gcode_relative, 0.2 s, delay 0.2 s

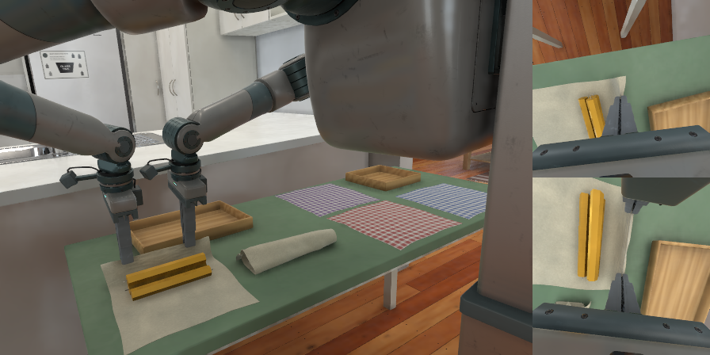R 572 74 56, 14 -2 -99, 98 -16 15, 2. L 595 216 57, 13 -2 -99, 98 -16 13, 2. Base. Camera -175 437 413, 75 -61 -25, -64 -76 -5

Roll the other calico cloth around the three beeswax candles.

T1 G91 G1 X-18.2 Y3.6 Z5.4 A-1.0 B-5.3 C0.0 S5.1
T2 G91 G1 X-18.7 Y2.9 Z5.3 A-0.9 B-5.2 C0.0 S4.9
